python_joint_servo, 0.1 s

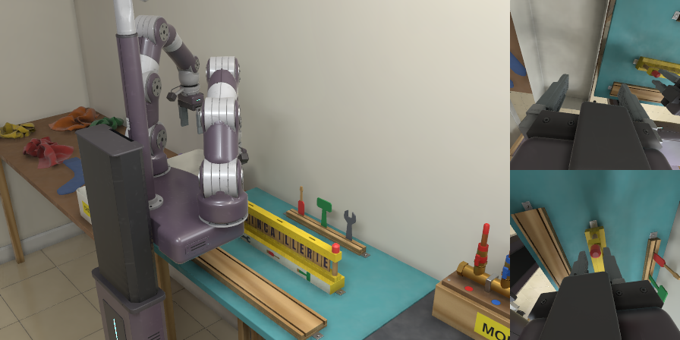R joints -49 28 24 95 1 33 -42, 323 115 1008, 0 1 -100, 100 0 0, 31. L joints 30 4 13 115 0 48 -30, 333 348 1150, 0 0 -100, 0 -100 0, 94. Torso joints 805. Base. Camera -706 -1256 1860, 58 70 -42, 76 -64 -2
right.servo_j([-0.854, 0.492, 0.410, 1.659, 0.010, 0.571, -0.728])
right.gripper.move(0.031)
left.servo_j([0.527, 0.067, 0.228, 2.003, 0.002, 0.844, -0.529])
left.gripper.move(0.094)
torso.move(0.805)
base.move(0.000, 0.000, 0.000)

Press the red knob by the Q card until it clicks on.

right.servo_j([-0.855, 0.517, 0.423, 1.649, 0.011, 0.543, -0.727])
left.servo_j([0.528, 0.068, 0.229, 2.003, 0.002, 0.843, -0.530])
